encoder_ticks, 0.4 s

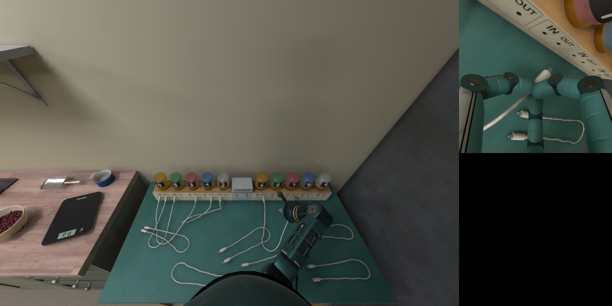R joints 29 20 89 39 -101 41, 567 -158 75, 62 -12 -77, 20 -93 31, 1, tips 0 -10 137, 4 2 134, -9 5 137. Torso joints 720. Base. Head 17 43. Camera 109 24 801, 70 22 -68, 30 -96 0
2376,2272,3058,2487,898,2516,1,0,-10,137,4,2,134,-9,5,137,720,0,0,2048,2244,2536

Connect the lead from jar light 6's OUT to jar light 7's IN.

2403,2361,2867,2499,864,2265,5,0,7,123,-11,-6,119,10,-6,118,720,0,0,2048,2242,2536
